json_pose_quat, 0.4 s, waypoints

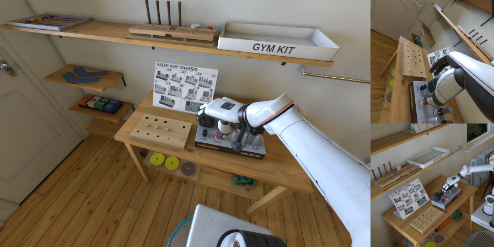R 430 208 219, 24 13 -96, 45 86 23, 80, tips 21 16 177, 33 117 178, 9 117 178, -14 57 94, -30 56 84. Base. Head 19 47. Camera 15 182 680, 64 22 -73, 32 -95 0
{"arm": {"position": [0.430, 0.208, 0.219], "rotation": [0.100, 0.244, 0.960, 0.092], "gripper": 0.080, "thumb": [0.021, 0.016, 0.177], "index": [0.033, 0.117, 0.178], "middle": [0.009, 0.117, 0.178], "ring": [-0.014, 0.057, 0.094], "little": [-0.030, 0.056, 0.084]}, "base": [0.000, 0.000, 0.000], "head": [0.329, 0.824]}

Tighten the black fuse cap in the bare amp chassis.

{"done": true}
